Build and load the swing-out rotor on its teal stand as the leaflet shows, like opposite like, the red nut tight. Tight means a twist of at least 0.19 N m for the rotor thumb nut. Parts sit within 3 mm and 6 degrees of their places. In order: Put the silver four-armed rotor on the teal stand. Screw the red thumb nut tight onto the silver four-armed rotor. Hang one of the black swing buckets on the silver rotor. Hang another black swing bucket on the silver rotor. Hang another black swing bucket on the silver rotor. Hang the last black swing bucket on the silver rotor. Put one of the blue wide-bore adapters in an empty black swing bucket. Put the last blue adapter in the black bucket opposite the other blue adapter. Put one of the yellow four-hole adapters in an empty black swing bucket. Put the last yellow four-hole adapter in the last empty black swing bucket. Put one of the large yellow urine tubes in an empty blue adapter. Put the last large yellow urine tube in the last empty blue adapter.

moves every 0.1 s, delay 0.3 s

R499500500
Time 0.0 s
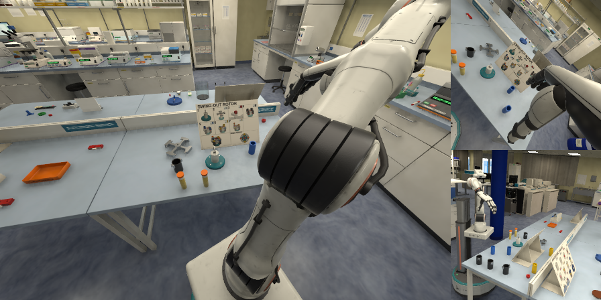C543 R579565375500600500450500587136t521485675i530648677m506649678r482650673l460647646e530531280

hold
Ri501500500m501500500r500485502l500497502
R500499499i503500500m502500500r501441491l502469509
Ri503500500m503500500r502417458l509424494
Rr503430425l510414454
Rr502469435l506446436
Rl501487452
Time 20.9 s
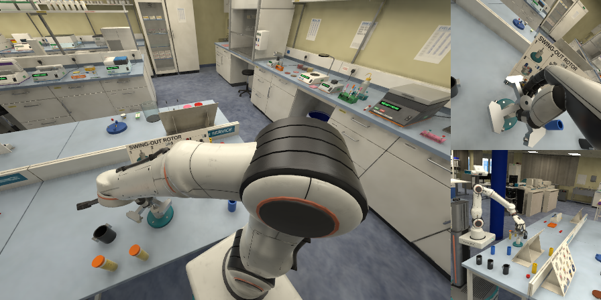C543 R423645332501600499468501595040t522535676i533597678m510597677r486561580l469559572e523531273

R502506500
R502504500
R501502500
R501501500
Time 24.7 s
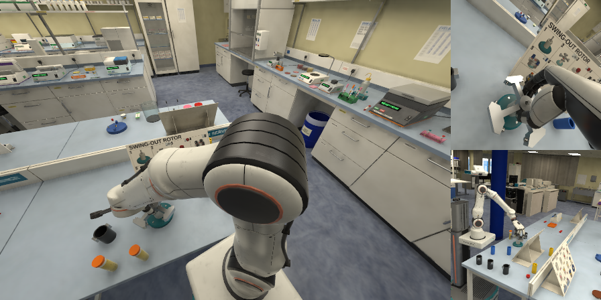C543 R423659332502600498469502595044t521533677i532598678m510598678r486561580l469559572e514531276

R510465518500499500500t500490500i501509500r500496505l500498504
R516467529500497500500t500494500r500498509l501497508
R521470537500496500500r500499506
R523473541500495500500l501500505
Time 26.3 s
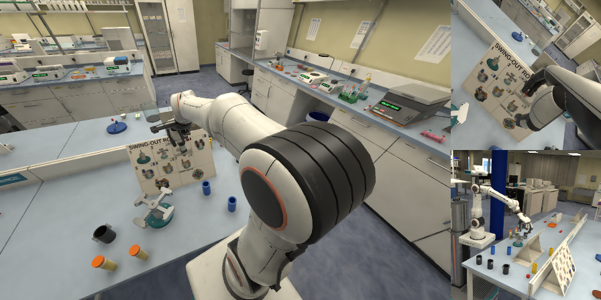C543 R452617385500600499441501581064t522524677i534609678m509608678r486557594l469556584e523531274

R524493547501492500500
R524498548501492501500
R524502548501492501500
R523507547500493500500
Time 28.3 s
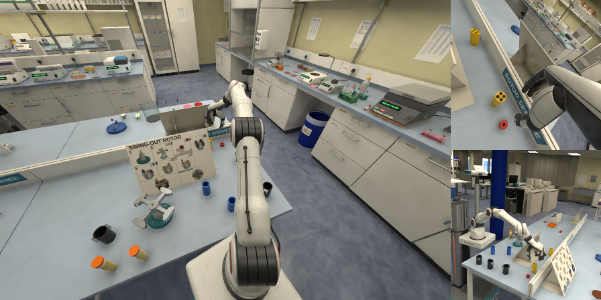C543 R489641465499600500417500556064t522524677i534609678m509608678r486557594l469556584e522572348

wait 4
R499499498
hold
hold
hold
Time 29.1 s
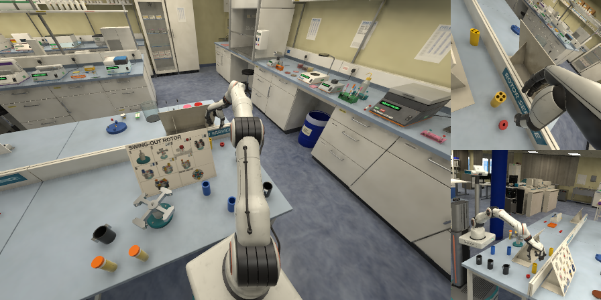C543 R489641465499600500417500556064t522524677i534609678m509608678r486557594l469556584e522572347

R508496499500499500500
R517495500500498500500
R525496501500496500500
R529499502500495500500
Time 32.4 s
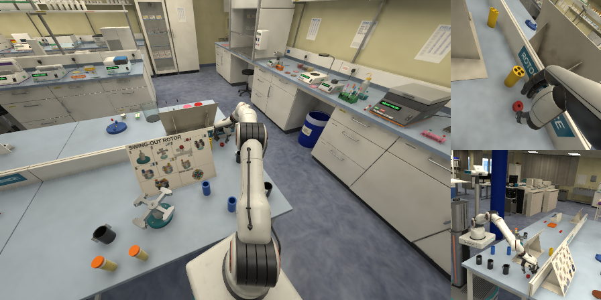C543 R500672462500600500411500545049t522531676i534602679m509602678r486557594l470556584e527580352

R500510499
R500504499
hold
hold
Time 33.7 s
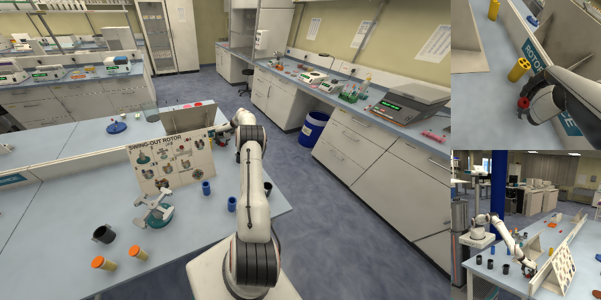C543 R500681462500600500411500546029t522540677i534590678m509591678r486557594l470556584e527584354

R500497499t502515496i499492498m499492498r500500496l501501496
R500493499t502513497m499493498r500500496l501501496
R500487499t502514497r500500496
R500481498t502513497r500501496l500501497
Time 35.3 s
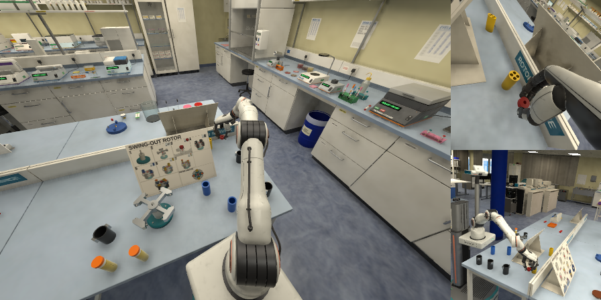C543 R500663462500600500411500546026t521542676i534588678m509589678r486561579l469559572e527577350

R505480464500498500500t502510498
R506480456499497500500t502509498l501500500
R506480452499496500500
R507481450499495500500t501510498
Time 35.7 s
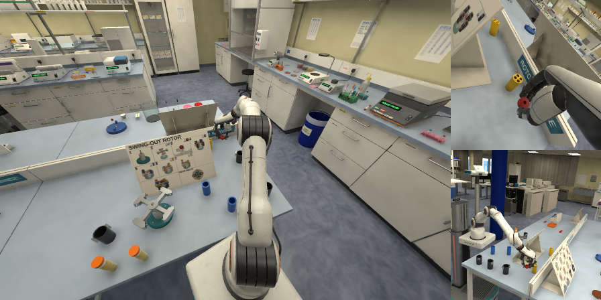C543 R501658454500600501411499545026t521542677i534588678m509589678r485561580l468559572e527570346

R505481447498494500500
R502482446498494500500
R498484447498493500500
R493486447498493500500
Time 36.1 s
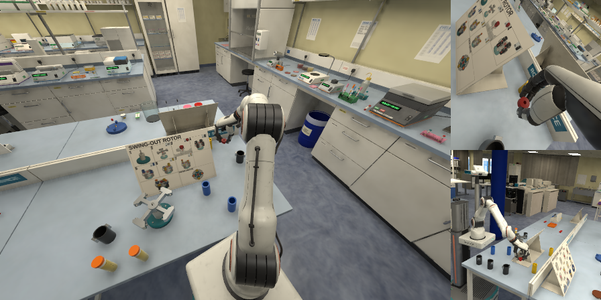C543 R504650434499600502408499539026t522542677i534588678m509589678r485561579l469559572e528552330

R487488449498493500500
R481490450497493501500t501508498
R475492451497492501500m500497499
R470494453498492500500
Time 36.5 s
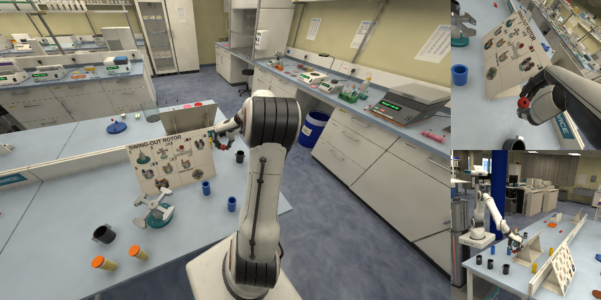C543 R502644411499600502405498531026t522542677i534588678m509589678r485561579l469559572e527540313

R467496456498493500500
R464497459498494501500
R462499462498494501500
R460500462498494501500
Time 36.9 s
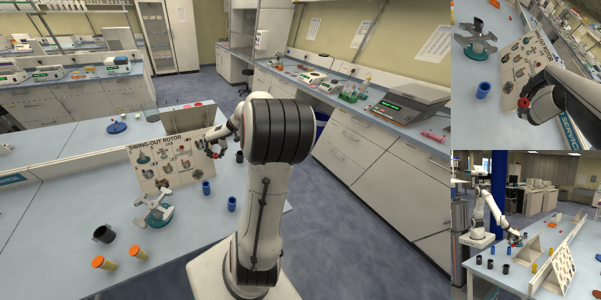C543 R490641391499600501402499520026t522542677i534588678m509589678r485561579l469559572e524534297

R460500463499495501500
R459500463499496501500
R460500463499497501500
R460500464
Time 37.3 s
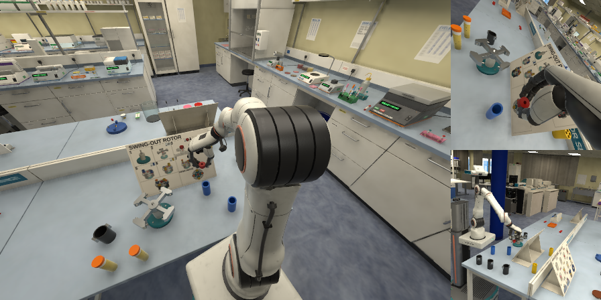C543 R473641374499600500401499512026t522542677i534588678m509589678r485561579l469559572e522532286

R459500463500499502500
R460500463
R460500463
R460500463
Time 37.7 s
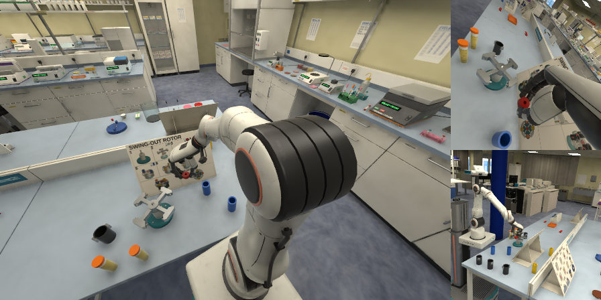C543 R455642359499600499400499508026t522542677i534588678m509589678r485561579l469559572e522531277

R460501464
R464502467
R469503471
R476503478
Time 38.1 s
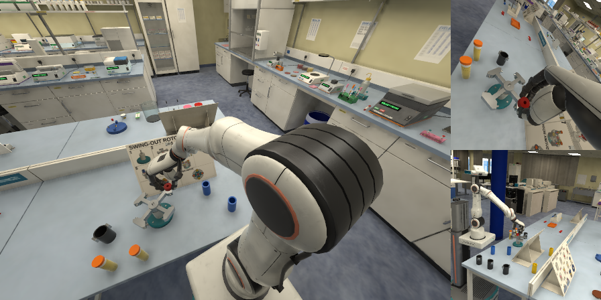C543 R438642343499600500400499508026t522542677i534588678m509589678r485561579l469559572e524531271

R484504485
R491504491499500501500
R496501497
hold
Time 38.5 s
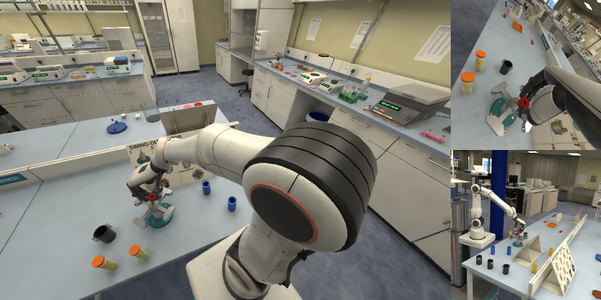C543 R425644332498600500400498508026t522542677i534588678m509589678r485561579l469559572e525531272

hold
R501499500500500501500
hold
hold
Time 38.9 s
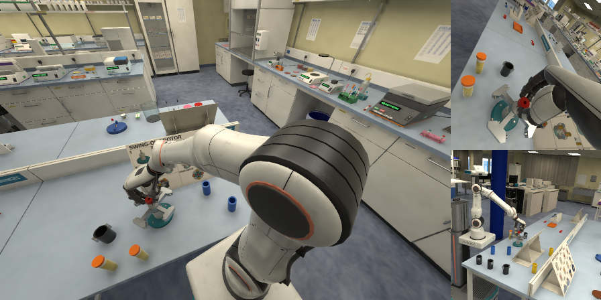C543 R424645330498600499400498508026t522542677i534588678m509589678r485561579l469559572e524531272

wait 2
R501500501
hold
R502500501
hold
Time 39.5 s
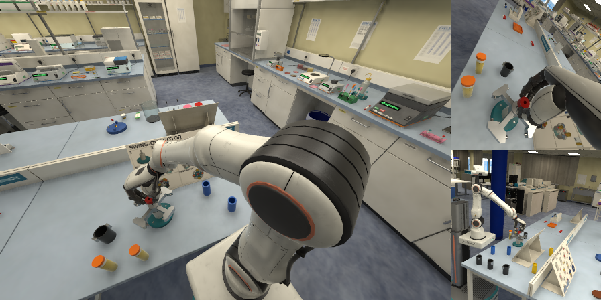C543 R424645330497600499400497508026t522542677i534588678m509589678r485561579l469559572e524531272

R501499500
hold
R501501500501500499500
R501504501502500498500
R500506501502500498500
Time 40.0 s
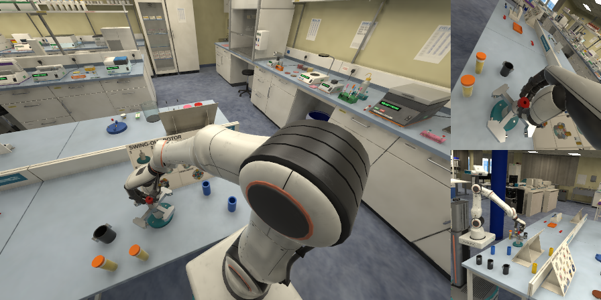C543 R424645331497600499400497508026t522542677i534588678m509589678r485561579l469559572e524531272

R500506500
R501505500
R501505500
R501503500
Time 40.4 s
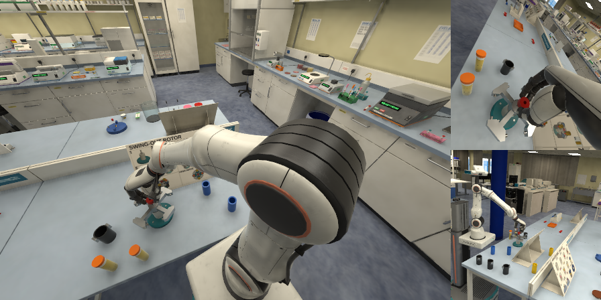C543 R424647331500600501400500508026t522542677i534588678m509589678r485561579l469559572e523531273

hold
hold
hold
R501502500
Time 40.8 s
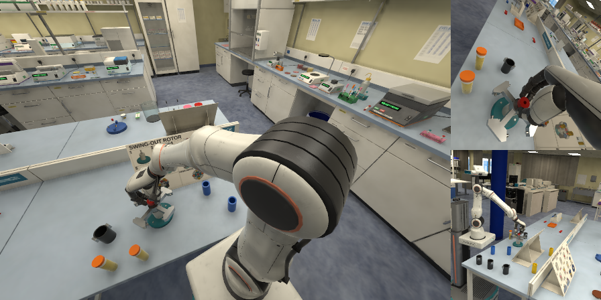C543 R424649331500600501400500508026t522542677i534588678m509589678r485561579l469559572e522531274

R501503500500501500500
R501502500500507500500
R502500500500513500500
R502501500500516500500t501510497m500496498
R501501500501517500500
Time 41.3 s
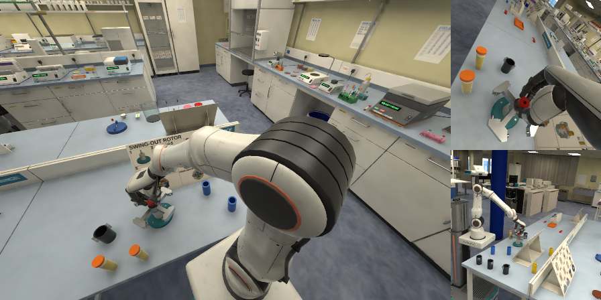C543 R424650331500600501400500508026t522542677i534588678m509589678r485561579l469559572e522531274

R501500500501516500500t501511497i499494499m500495498
R501500500501513500500t501514497i499492498m500493498
R501500500500512500500t502516496
R502500500500512500500t502515497
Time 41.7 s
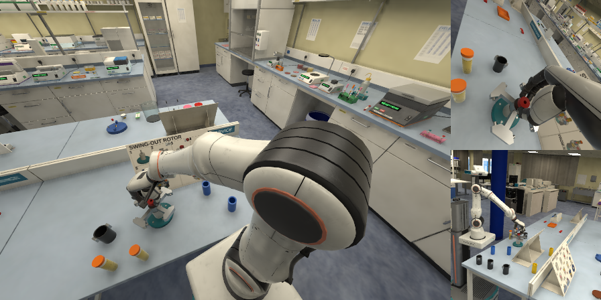C543 R424650331500600501405500531025t521542676i534588678m509589678r485561579l469559572e526531271

R501500500500511500500t502513497i498493498
R501500500500511500500t502511497m500494497
R501501500500512500500t502509498i498494499m500495498
R501501500500513499500t502508498i499495499m500496498
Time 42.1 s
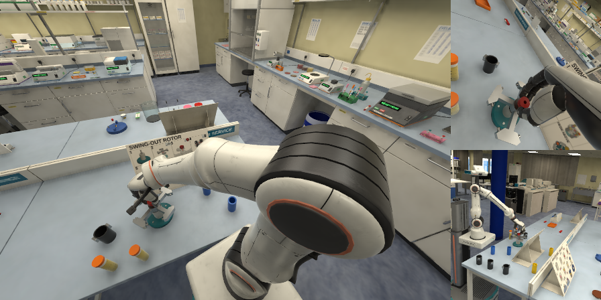C543 R424650331500600501413499549024t521543676i534588678m509589678r485561579l469559572e528531270

R502500500500513499500
R502501500500514500500t503508498
R502501500500515500500t503507499
R501501500500516499500m500496499
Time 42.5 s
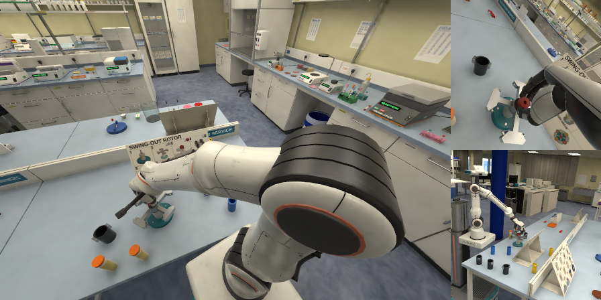C543 R424650331500600501423499564025t521543676i533588678m509590678r485561579l469559572e528531270

R501501500500518499500t502508498
R502501500500527499500t502508498
R502501500501531500500
R501501500501519500500t501506499
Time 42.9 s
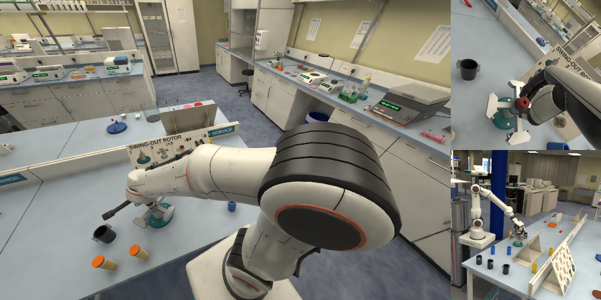C543 R424650331499600501439499579026t521542677i534588678m509590678r485561579l469559572e528531271

R501501500500507499500i499495499
R502501500m500497499
Ri499496499r500500501l501500501
R502501501t501504499i499498499m500498499
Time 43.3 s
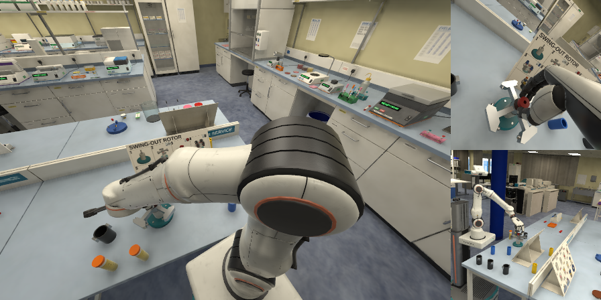C543 R424650331499600502470498595025t521542677i534588678m509590678r485561579l469559572e522531274

R501501504t500501500i500499500m500499500r500500499l500499500
R499500507t500499500i500501500m500501500r500500499l500500499
R498500510499500500500i500502500m500502500
R498500512t500501499i500503500m500504500
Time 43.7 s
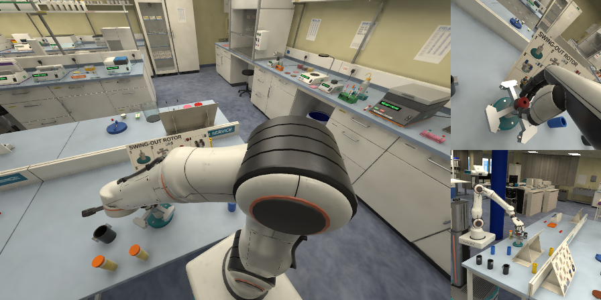C543 R424650331500600502471498596026t521542677i534588678m509589678r485561580l469559573e521531274

R497500513t500504499i500503500m500504500
R497500514t500504498i500509500m500507500r500499502l501499502
R497500514500500501500t501503498i500513500m500511500r500498506l502496504
R495500513t501502498i500516500m500515500r500498505l501499506
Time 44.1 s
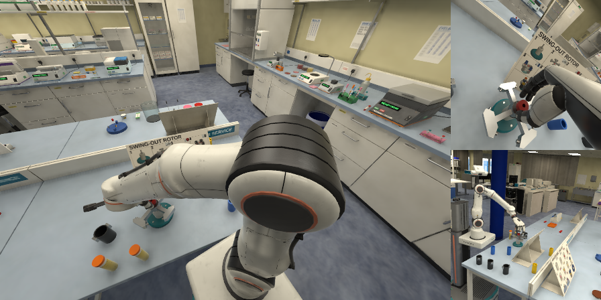C543 R423650334500600501471499596039t521530678i534590678m509591678r486561580l468559572e519531275

R492500510t501501498i500516500m500517500r500498509l501499504
R489500507t502501498i500516499m500516500l500501505
R487499507r500499507l500500504
R489499508t502507500i500505500r500500503l500500504
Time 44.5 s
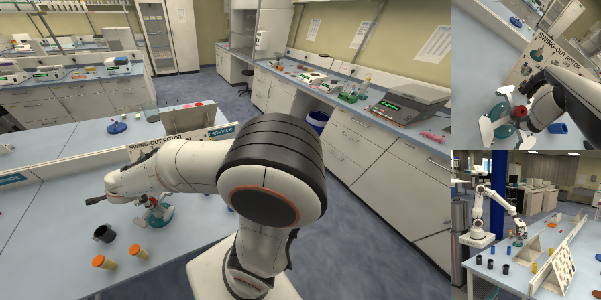C543 R421650339500600500471500596069t520513677i534603678m509603678r486559584l469556576e517531276

R492499511t499507500r500500502
R496499512t498507500r500500501
R499499513t497508500l501499501
R502499513l501499501
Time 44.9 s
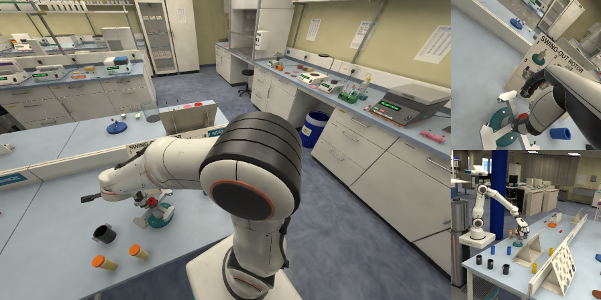C543 R416650341500600500471500596088t524510676i534619678m509619678r486557593l469557582e512531278

R505499512t495505500l501499501
R508500510t494502501
R511500508t493500501
R512500506t494497501l500500501
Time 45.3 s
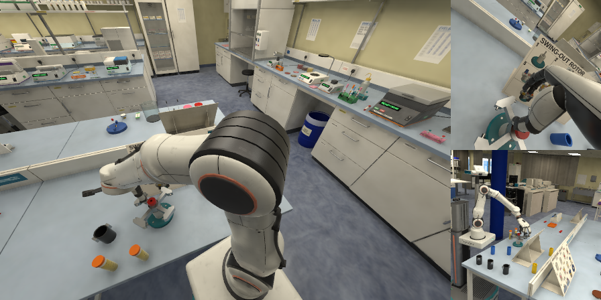C543 R414650346499600500471500596082t525516676i534619678m509619678r486557594l469556584e510532279

R513500502t494495500
R514500499t495493500
R514500497t496491499
R512501494t497488499
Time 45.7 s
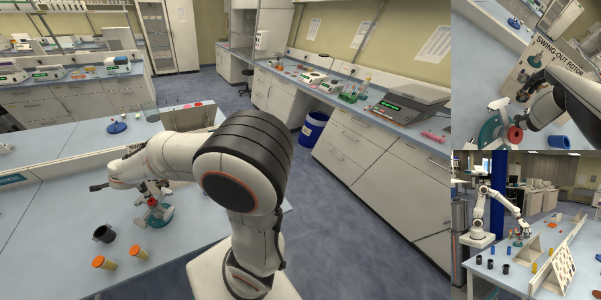C543 R417650349499600500471499596078t522520677i534619678m509619678r486557594l470556584e511532279

R510501491t499487499
R508500489t502486500
R504500487t505487500
R501500487t506491500
